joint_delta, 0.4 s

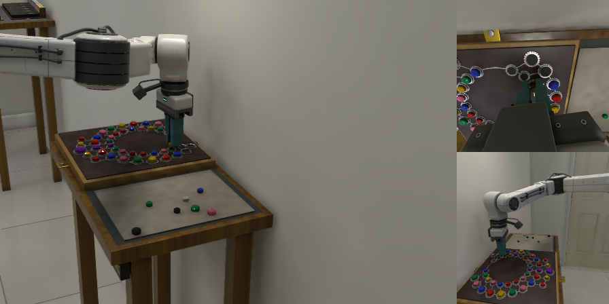R joints 51 90 -100 100 88 -80 55, 881 -82 52, 0 0 -100, -9 -100 0, 13. Torso joints 496. Base. Camera 108 -1163 600, 61 69 -40, 76 -65 4

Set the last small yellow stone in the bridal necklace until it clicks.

R500495496498494503500488
